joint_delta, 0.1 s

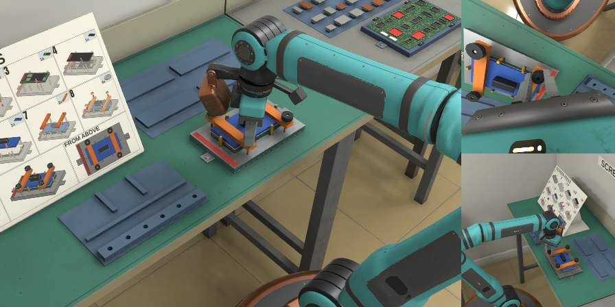R joints -12 -31 129 0 82 -34, 340 58 64, 0 0 -100, -72 69 0, 23. Camera -451 742 984, 57 -46 -68, -58 -81 6

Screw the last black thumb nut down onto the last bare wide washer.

R499500501500500836494
